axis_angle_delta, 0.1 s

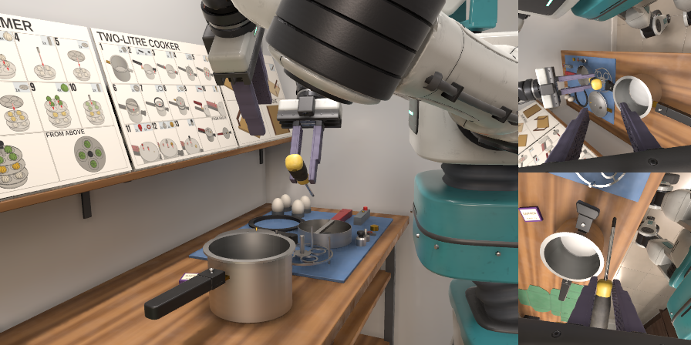R 345 -98 254, 3 50 -86, -100 7 1, 26. L 380 95 390, 0 -70 -71, 0 71 -70, 55. Base. Camera 194 789 412, 26 -95 -16, -97 -26 -3

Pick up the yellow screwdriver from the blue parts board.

right position: 2.1 5.2 2.3; rotation: 0.97 -0.11 0.23 8.7; gripper: 0.0
left position: 0.0 0.0 0.0; rotation: -0.99 -0.11 0.12 0.1
base: 0.0 0.0 0.0
